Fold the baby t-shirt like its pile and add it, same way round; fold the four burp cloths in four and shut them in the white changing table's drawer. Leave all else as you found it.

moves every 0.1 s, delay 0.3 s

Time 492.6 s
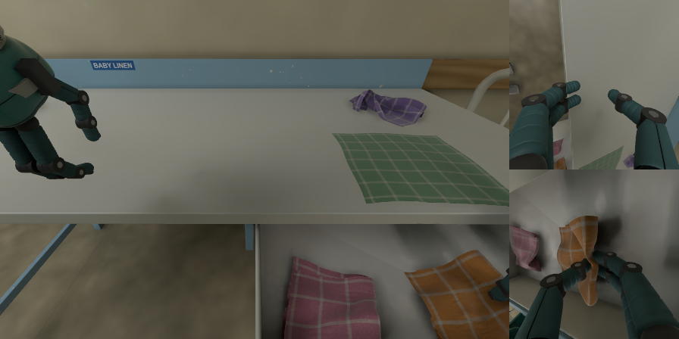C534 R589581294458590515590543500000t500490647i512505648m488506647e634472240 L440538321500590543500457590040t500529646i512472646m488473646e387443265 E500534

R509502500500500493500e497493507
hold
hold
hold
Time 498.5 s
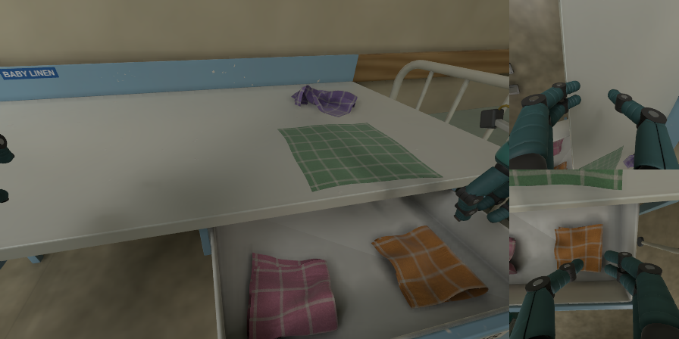C534 R588560310495599514599503515030t500476646i512523646m488523647e629453260 L427538310493590543486457589040t500529646i512472646m488473646e383443247 E491534

hold
hold
hold
hold
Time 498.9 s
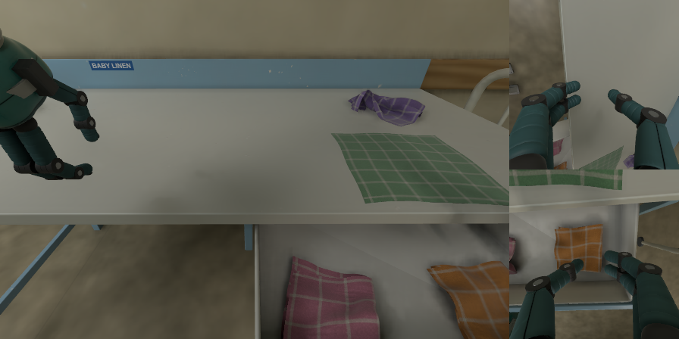C534 R600560296497599514600503500030t500476646i512523646m488523647e633453240 L440538321500590543500457590040t500529646i512472646m488473646e387443264 E500534

hold
R499500500
B500499500
R498500501 B500498500
R497500501 B500497500
R496500500 B500496500
R495500500 B500495500
R495500500 B500494500
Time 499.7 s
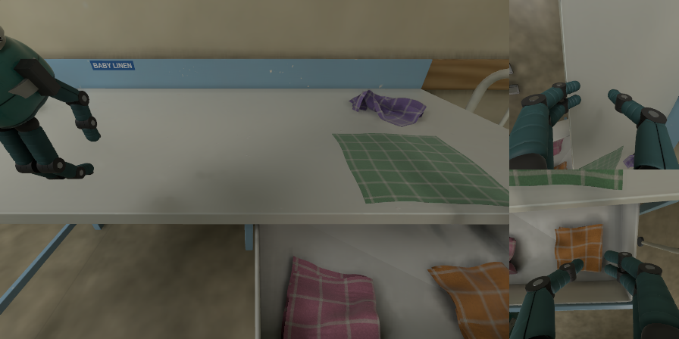C534 R599560296497599514600503500030t500476646i512523646m488523647e633453240 L440538321500590543500457590040t500529646i512472646m488473646e387443264 E500534

R494500500 B500494500
R493500500 B500493500
R492500500 B500492500
R492500500 B500491500
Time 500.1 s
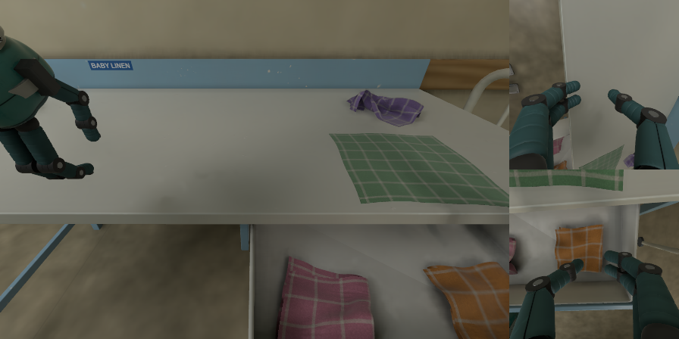C534 R597560296497599514600503500030t500476646i512523646m488523647e632453241 L440538321500590543500457590040t500529646i512472646m488473646e387443264 E500534

R491500500 B500491500
R490500501 B500490500
R489500501 B500489500
R488500500 B500488500
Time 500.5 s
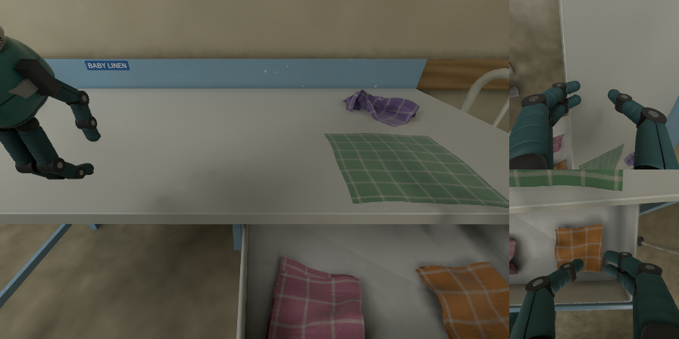C534 R594560296497599514600503500030t500476646i512523646m488523647e632454243 L440538321500590543500457590040t500529646i512472646m488473646e387443264 E500534

R488500500 B500488499
R487500500 B499487499
R486500501501500500500 B499487500
R486501500 B500486500
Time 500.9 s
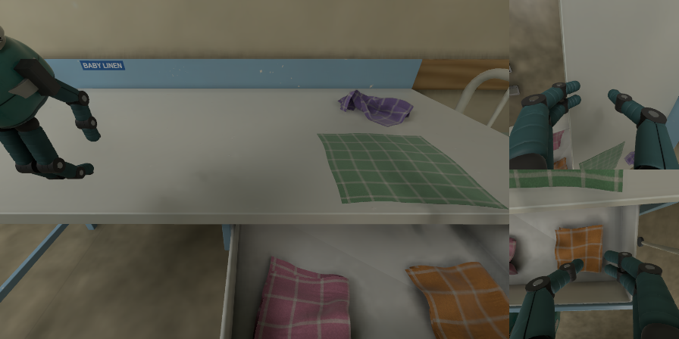C534 R589560296497599514600503500030t500476646i512523646m488523647e630454245 L440538321500590543500457590040t500529646i512472646m488473646e387443264 E500534

R486501500e494500511 B500486500
R486500501 B500485500
R485500501 B500485500
R484499501 B500484500
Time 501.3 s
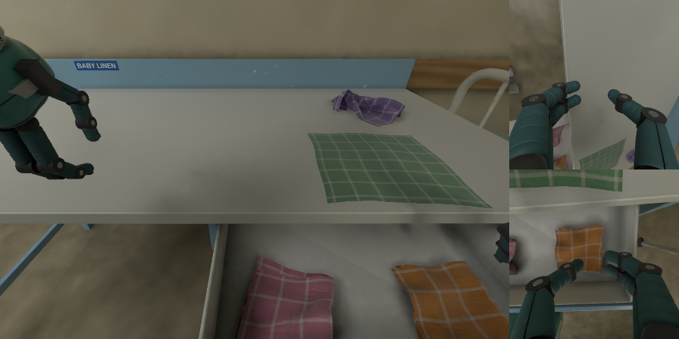C534 R583560296497599515600503500030t500476646i512523646m488523647e629456249 L440538321500590543500457590040t500529646i512472646m488473646e387443265 E500534

R483500500 B500484500
R484500500 B500484500
R484500500500500499500 B500483500
R483500501 B500483500
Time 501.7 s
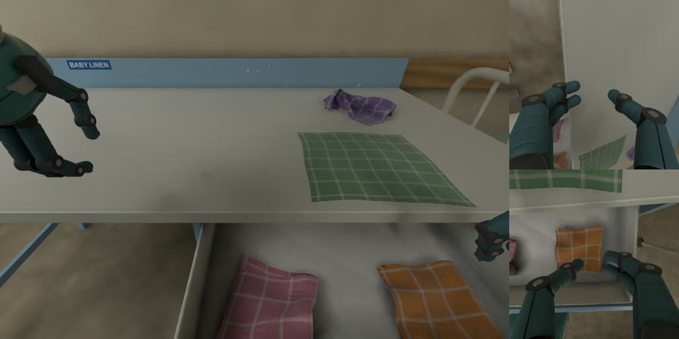C534 R576560296497599515600503500030t500476646i512523646m488523647e626456253 L440537321500590544500456590040t500529646i512472646m488473646e387443265 E500534

R484500501 B500483500
R483500501 B499483499
R483500500 B499483499
R483500500 B500483500
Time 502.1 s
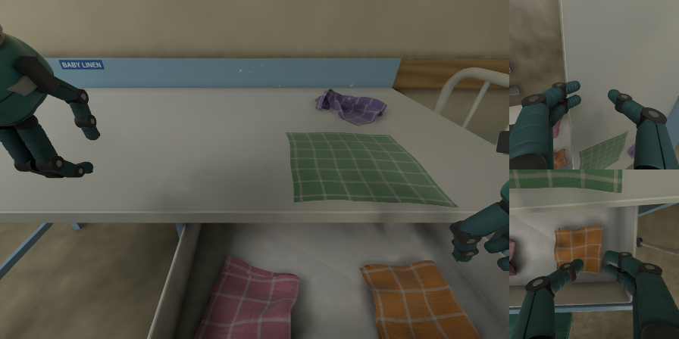C534 R569560296498599515600502500030t500476646i512523646m488523647e623457258 L440538321500590543500457590040t500529646i512472646m488473646e387443265 E500534

R482500501 B500483500
R483501501e488501512 B500483500
R483500500 B500483500
R483499501 B500483500
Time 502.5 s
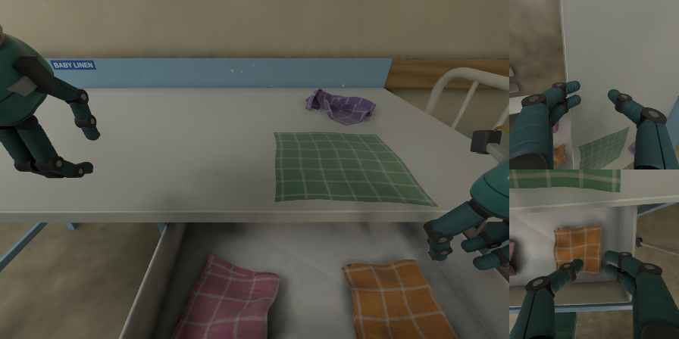C534 R561560296498599515600502500030t500476646i512523646m488523647e619459263 L440538321500590543500457590040t500529646i512472646m488473646e387443265 E500534

R483500501 B500483500
R483501501 B500483500
R484500501 B500483500
R484500500 B500484500
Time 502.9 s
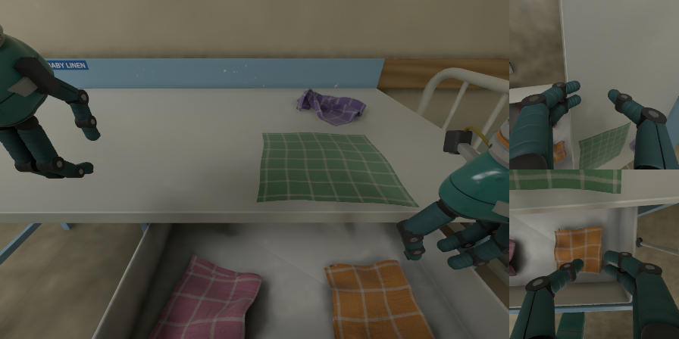C534 R554560296498599515600502500030t500476646i512523646m488523647e614460267 L440538321500590543500457590040t500529646i512472646m488473646e387443265 E500534

R484500500 B499485500
R485500500 B499485500
R485500500 B500485499
R485500501 B500485499
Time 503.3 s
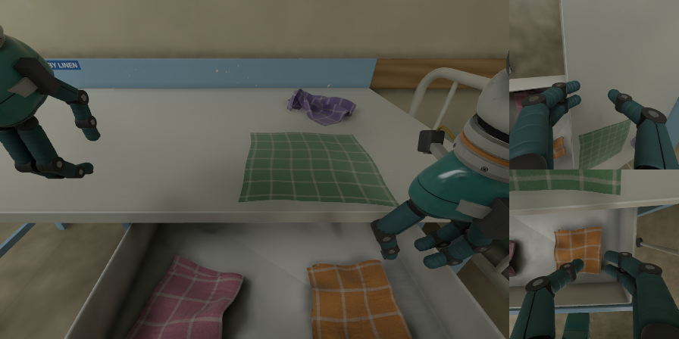C534 R546560296497599515600503500030t500476646i512523646m488523647e609462272 L440538321500590543500457590040t500529646i512472646m488473646e387443265 E500534

R486500501 B500486500
R487500500 B500486500
R487500500 B500487500
R488500500e488500507 B500488500
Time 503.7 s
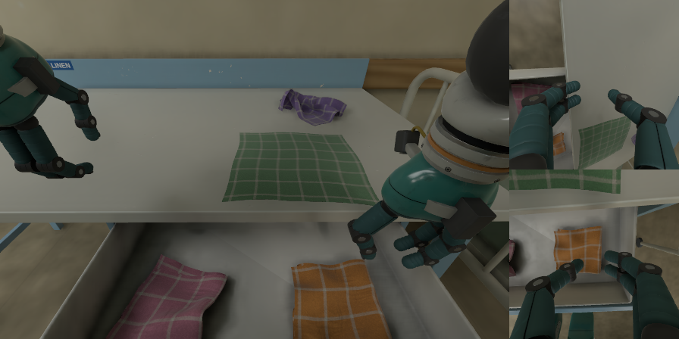C534 R540560296497599515600503500030t500476646i512523646m488523647e605464275 L440538321500590543500457590040t500529646i512472646m488473646e387443265 E500534

R488500501 B500489500
R489500501 B500489500
R489500500 B500489500
R491500500 B500490500
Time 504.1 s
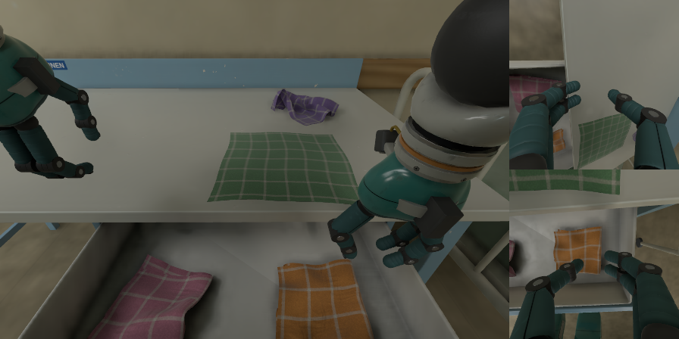C534 R534560297497599515600503500030t500476646i512523646m488523647e600465278 L440538321500590543500457590040t500529646i512472646m488473646e387443265 E500534

R492500500 B500491500
R491500500501499500500 B500492500
R492500501 B500493500
R493500500500500500500 B500494500
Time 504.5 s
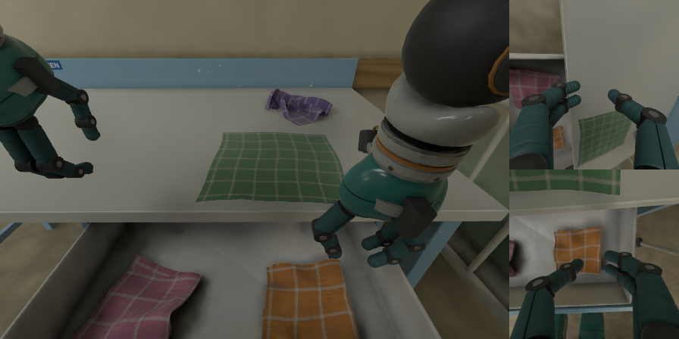C534 R529560297497599514600503500030t500476646i512523646m488523647e596466280 L440538321500590543500457590040t500529646i512472646m488473646e387443265 E500534

R494499500 B499494500
R495499500 B499495500
R497500500 B500496500
R497501500 B500497500
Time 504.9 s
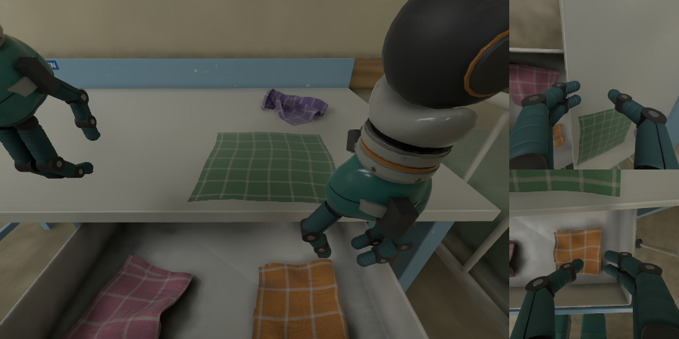C534 R526560297497599515600503500030t500476646i512523646m488523647e593466281 L440538321500590543500457590040t500529646i512472646m488473646e387443265 E500534

hold
R499500500 B500499500
R499499500
hold
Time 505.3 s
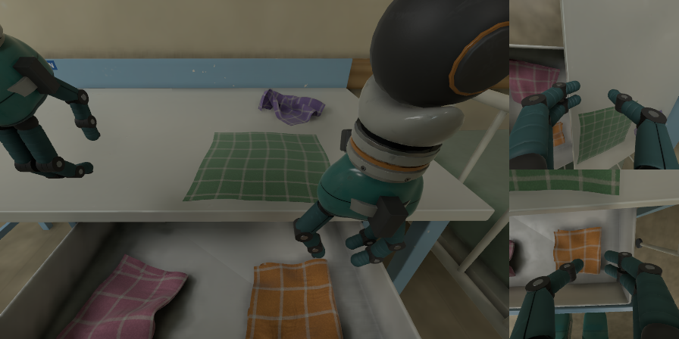C534 R524560297497599515600503500030t500476646i512523646m488523647e592467282 L440538321500590543500457590040t500529646i512472646m488473646e387443265 E500534

hold
hold
R501496503499508502500t500498500i500502500m500502500
R502492505499516505500
R502490507498518506500
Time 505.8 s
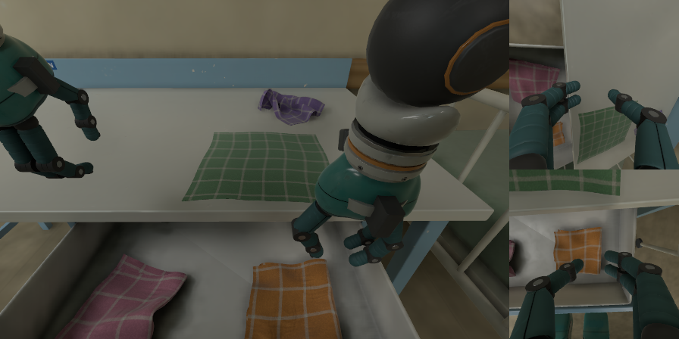C534 R524560297497599515600503500030t500476646i512523646m488523647e592467282 L440538321500590543500457590040t500529646i512472646m488473646e387443265 E500534

R502489507498518506500
R502489508498519506500
R502489507498519505500
R502489507498518505500
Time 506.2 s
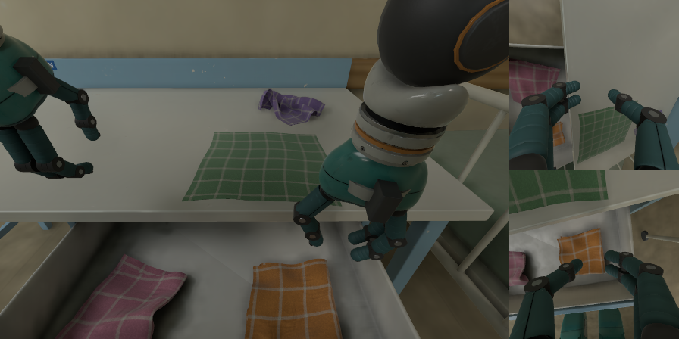C534 R525557299494599513598508482033t500474646i512524646m488525647e595466281 L440538321500590543500457590040t500529646i512472646m488473646e387443265 E500534

R502490507498518506500 L501500500m500499500
R502491507498518506500 L509503499
R502492506499518505500t500499500i500501500m500501500e507496496 L517506497501500500500t500501500m500499500
R501495505501515504500 L517505497
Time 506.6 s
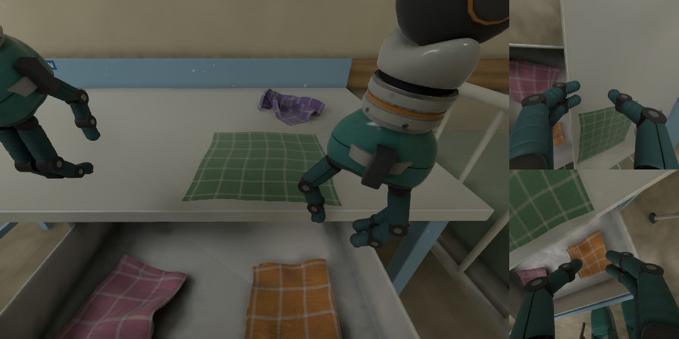C534 R525552302490599513588515455034t500474646i512525646m488525647e599465279 L440538321500590543500457590040t500529646i512472646m488473646e387443265 E500534

R501498504503511502500 L514504498
R501500503503509501500 L513504498
R500501503503509501500t500499500i500501500m500501500 L513504498501500500500i500499500m500499500
R500501503503509501500 L513504498
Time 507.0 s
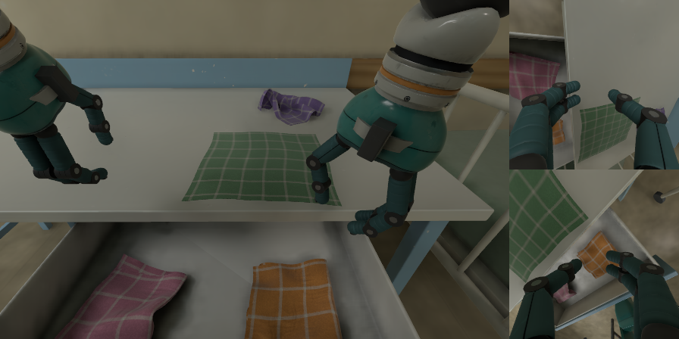C534 R526548305485598514572521434035t500473646i512525647m488525647e602465277 L446539320500590544500456590041t500530646i512472646m488472646e390445268 E500534

R501501503503509502500i500501500 L513504498
R501501503504509502500 L513504498e512502509
R500501503504509501500t500499500i500501500m500502500 L514504498
R500500504503509501500i500501500 L514503498501500500500
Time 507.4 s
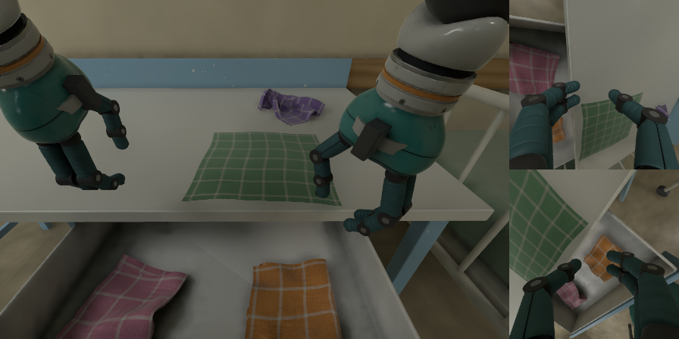C534 R526549306486597521562525425036t500473646i512526647m488526647e603466276 L451541319500589545500455589042t500530646i512471646m488471646e393447271 E500534

R500500504503509501500i500501500m500501500 L513504498
R501501504503509501500 L513504498
R501501504504509501500t500499500i500502500m500501500 L514504498t500501500i500499500m500499500
R501501504504509501500 L513504498
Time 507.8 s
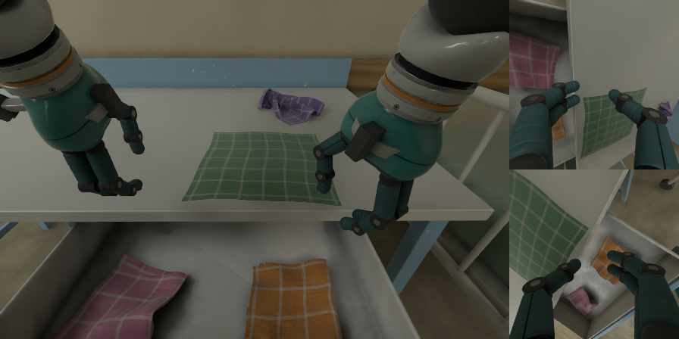C534 R526549308487595527550530419038t500472646i512527647m488528647e603468276 L457543318500589546500454589042t500530646i512471646m488471646e398448275 E500534

R500501503503509502500t500499500i500501500 L512505498501500500500
R500501503503509502500 L511504498e511503506
R500501503503509501500t500498500i500501500m500501500 L512504498
R500500504504509501500 L511504499
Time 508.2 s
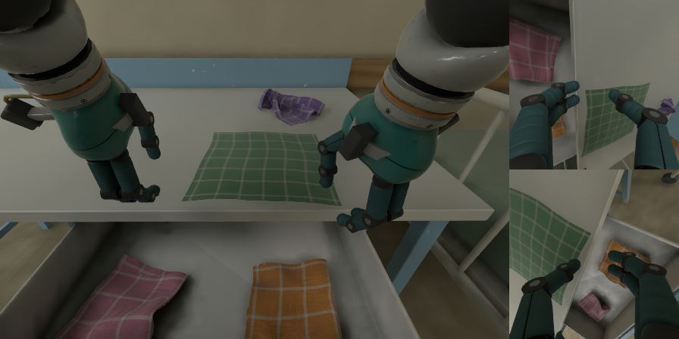C534 R527549310489594534538535414040t500471646i512528647m488528647e603470276 L463545317500589546500454589043t500531646i512471646m488471646e403451278 E500534

R500501504504509501500t500499500e496503502 L509505499
R500501503503509501500 L508505499501500500500
R500501503503509501500t500499500i500501500m500501500 L508505498t500501500i500499500m500499500
R500502503503510502500 L507505499
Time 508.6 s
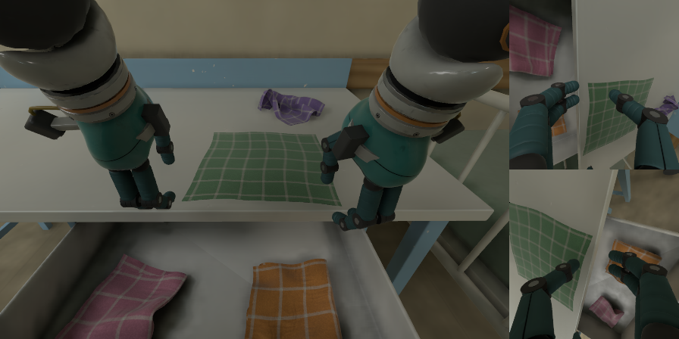C534 R527549311492592539525540412043t500469646i512529647m488529647e602472276 L468547317500588547500453588043t500531646i512470646m488470646e407453281 E500534

R501502502503510502500 L506504500
R500501502504509501500 L505504500501500500500
R500501502504508501500t500498500i500503500m500503500 L504505499t500503500i500497500m500497500
R500504502505505501500 L503508500503500500500
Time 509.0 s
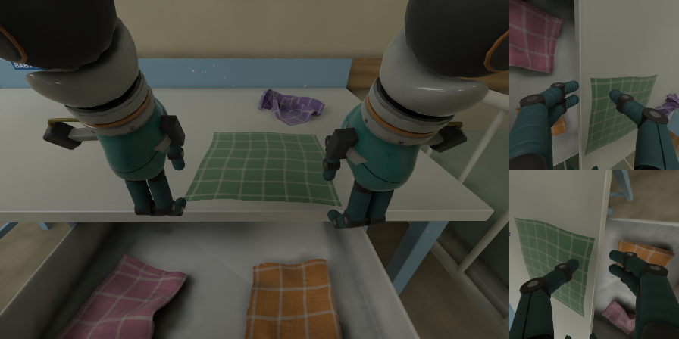C534 R527550313496590544511544411044t500469646i512530647m488530647e600475277 L471549316500588547500453588045t500531646i512470646m488470646e410456283 E500534

R500507503506502500500t500497500i500504500m500504500 L503511501506500500500t500504500i500496500m500496500
R500510503506500499500t500497500 L503513501507500500500t500503500i500496500m500496500e506514503
R500513502506500500500t500496500i500503500m500503500 L503513501506500500500t500504500i500496500m500496500e507514503
R500514502507499500500t500496500i500503500m500503500 L502513503506500500500t500504500i500496500m500496500e506515502
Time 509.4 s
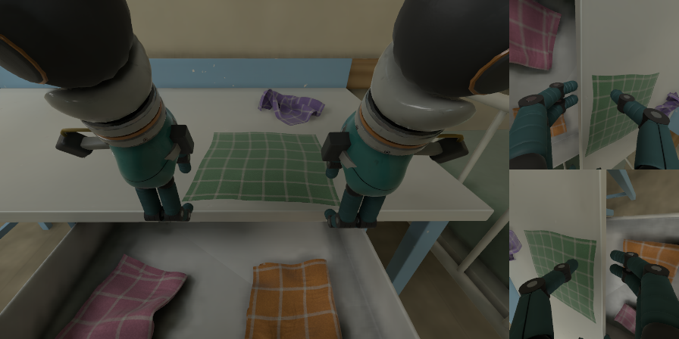C534 R527551314500587550500550413047t500467646i512532647m488532647e599478277 L473551316500587549500451587049t500533646i512468646m488468646e412458284 E500534

R500515502507499500500t500496500i500504500m500504500 L502514502507500500500t500504500i500496500m500496500e505517502
R500513502507500500500t500497500i500504500m500504500 L502512503507500500500t500504500i500495500m500495500
R500512501506500500500 L502511502506500500500
R500507500504500500500 L501505501504500500500t500502500i500498500
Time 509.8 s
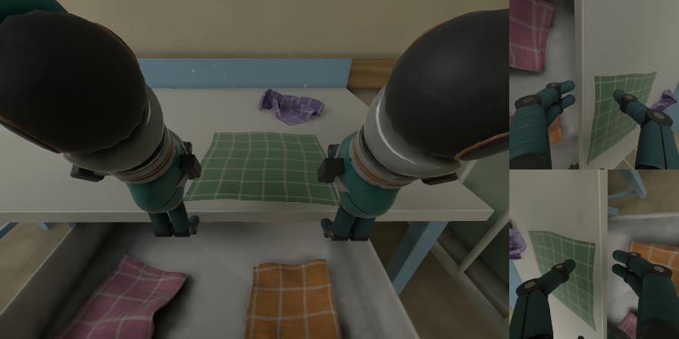C534 R527556315500582558500558418055t500463646i512535647m488535647e598483277 L474557317500582557500443582057t500538646i512464646m488464646e415465285 E500534

R500502500t500499500
L500500500
hold
R500501500 L500501500
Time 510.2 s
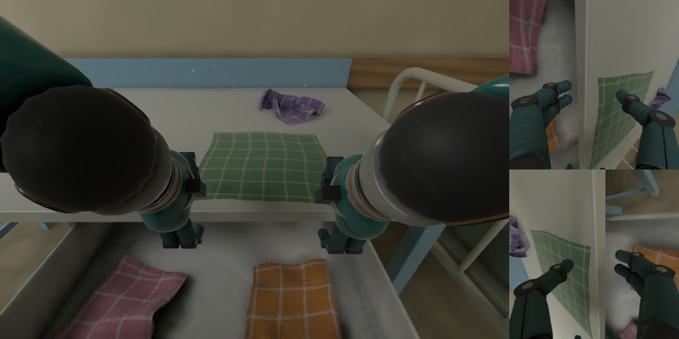C534 R527561316500577564500564423061t500461646i512539647m488538647e597489276 L475561318499577564500436577065t500541646i512459646m488459646e417471285 E500534

R500504501 L500504501
R500508502e497502501 L501508502
R500511503e497503501 L501511503
R500510504 L501511503
R500509503 L501509502
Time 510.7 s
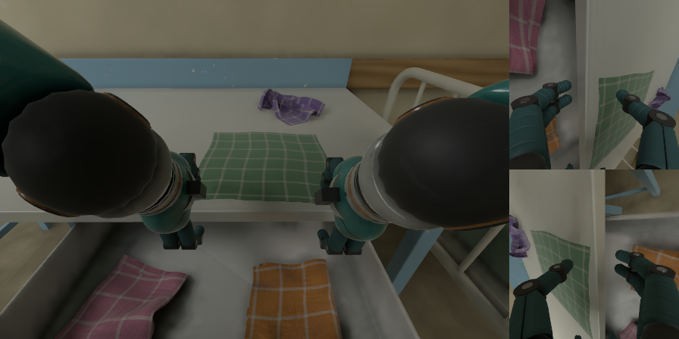C534 R527561316500576564500564424061t500460646i512539647m488538647e597489276 L475562318500577564500436577065t500542646i512459646m488459646e417472285 E500534

R500506501 L501506501
hold
Ri500499500m500499500 L500501499t500499500m500501500
R500502498t500503500m500500499 L500501498
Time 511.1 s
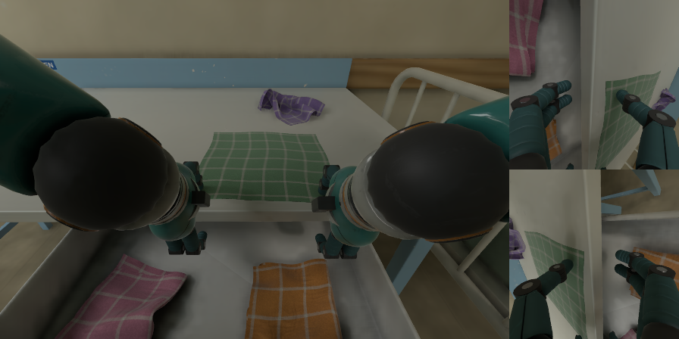C534 R527566318500576565500565424062t500460646i512539647m488539647e596491276 L476566320499577564500436577065t500542646i512459646m488459646e418475285 E500534

R501502496m500499500 L500501496t500499500
R501502494t500504500i500498500m500498500 L500500493t500496499i500503500m500503500
R501501493t500501500i500499500m500499500 L500500491t500497500i500502500m500502500
R501501491t500505500i500497500m500497500 L500499490t500496500i500503500m500503500e500499500
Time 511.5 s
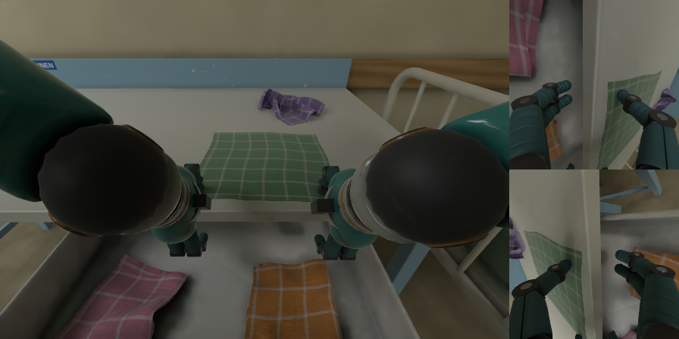C534 R527566317500576565500565424063t500458646i512538647m488538647e596491276 L476567319499576565500435576066t500543646i512459646m488459646e418476285 E500534

R501501491t500501500i500499500m500499500 L500499490i500501500m500501500e501499500
R502501491t500505500i500497500m500497500 L501499490t500496500i500502500m500502500
R501501491t500504500i500499500m500501500 L500500489
R501500492t500503500i500498500m500498500 L500500490t500496500i500503500m500502500
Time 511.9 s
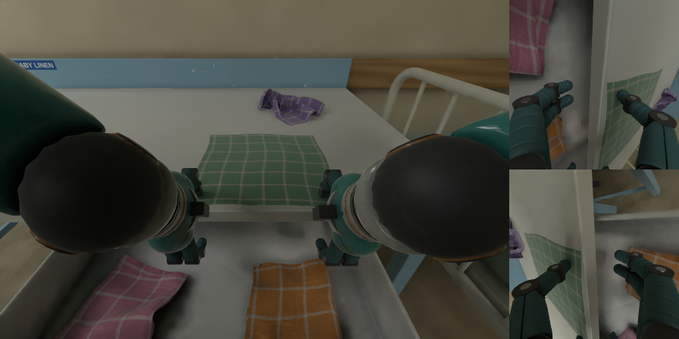C534 R527566315500576565500565424062t500458646i512537647m488537647e596492275 L476567316500576564500436576064t500542645i512461646m488462646e418476285 E500534

R501500493t500507499i500495499m500495499 L500499492t500498500i500501500m500500501
R501501495t500501500i500499500m500499500 Lt500495500i500503500m500503500
Rt500506500i500496500m500497500 L500500499t500498500i500499500m500499500
Rt500504500i500503500m500503500 Li500499500m500499500
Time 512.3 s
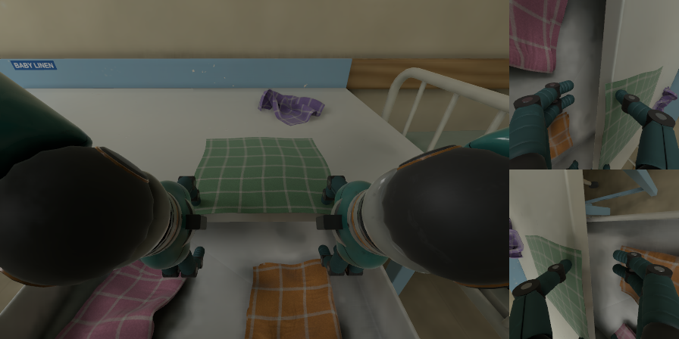C534 R528566311500576565500565424060t500458646i512535647m488535647e597493274 L476566311500576564500436576060t500540646i512463646m488463646e418477285 E500534

Rt500505500m500503500 Lm500499500
Rt500506500 Li500501500m500501500
R500501497 Lt500495500i500504500m500503500
R500500496t500502500m500500501 L500499500t500496500i500503500
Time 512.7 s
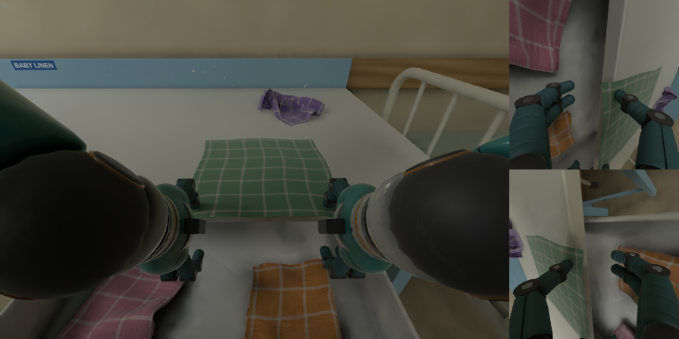C534 R528566310500576565500565424057t500460646i512533646m488534646e597493274 L476566310500576564500436576058t500539646i512464646m488463647e418477285 E500534

R501499498t500504499i500497500m500497500 L500498500
R501497502t500504500 L500497501t500493499i500504500m500505500
R500496504t500505500i500495500m500495500 L500497501t500498500i500501500m500501500
R500496504t500505500i500495500m500495500 L500497501t500496499i500504499m500503499
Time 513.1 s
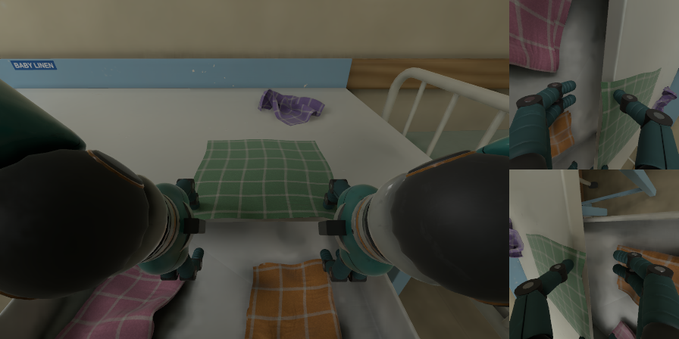C534 R528565309500576565500565424057t500461646i512535646m488536647e597493274 L476566310500576564500436576054t500537646i512466647m488465647e418477285 E500534

R500497503t500505500i500495500m500495500 L500497502t500497500i500503500m500503500
R500498502t500505500i500495500m500495500 L501498503t500498500i500501500m500502500e501495501
R500499502t500505500i500496500m500496500 L500499503t500495499i500504500m500504500e502496501
R500499502t500505500i500495500m500495500 L500499502t500496500i500504500m500505500e500497501
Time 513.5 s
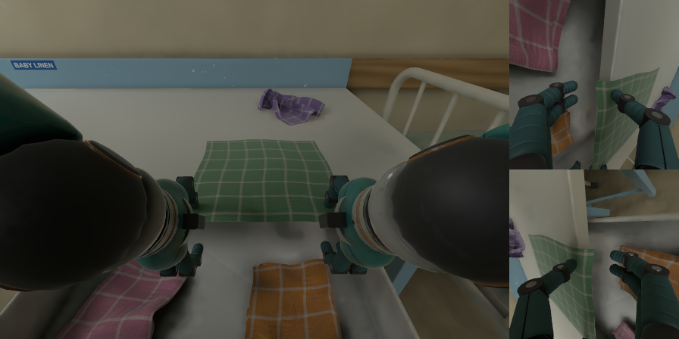C534 R528564311500576564500564424046t500467645i512530646m488530647e598492274 L476565310499577564500436577047t500533645i512469646m488469646e417476285 E500534

R500499502t500505500i500496500m500496500 L500498502t500496500i500504500
R500498502t500502500i500499500m500499500 L500498503t500496500i500504500m500504500
R500498502t500505498i500497499m500496499 L500498503t500496500i500504500m500504500
R500499502t500505500i500496500m500495500 L500499502t500496500i500504500m500504500
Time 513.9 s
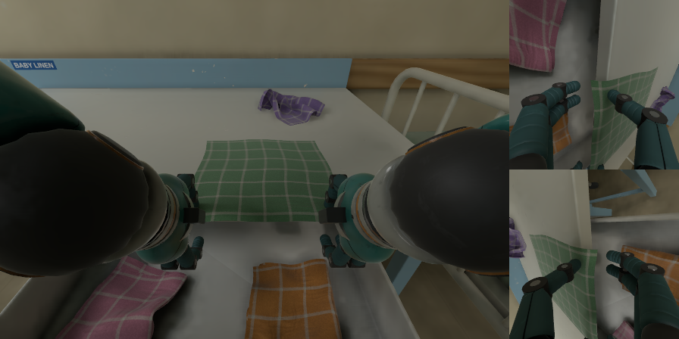C534 R528563311500577564500564423035t500473645i512525646m488525647e598491274 L476564311499577564500436577038t500528645i512473646m488473646e418475285 E500534

R500499502 L500499502t500496500i500504500m500504500
R500499502t500503501i500497501m500496501 L500498502t500496500i500504500m500504500
R500498502t500504500i500496500m500496500 L500498502t500496500i500504500m500504500
R500498501t500505500i500495500m500495500e499495502 L500498501t500496500i500504500m500504500
